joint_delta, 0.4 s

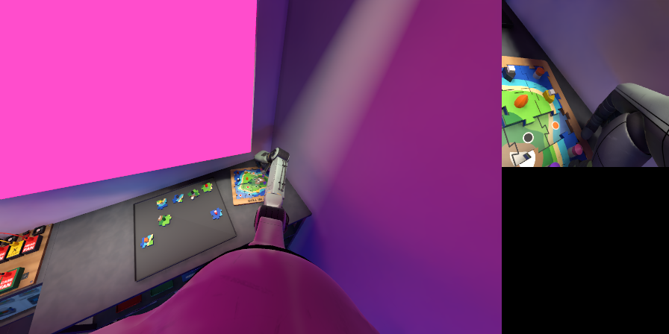R joints 4 36 56 29 -62 -60, 793 48 50, 14 -6 -99, 68 73 5, 21, tips 20 27 148, 20 81 150, 8 52 83, -14 49 75. Torso joints 712. Base. Head 9 50. Camera 107 12 868, 64 10 -76, 15 -99 0

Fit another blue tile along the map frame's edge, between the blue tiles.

R487458618499417519498t500503501i500501500m499501505r500500505 B500500500
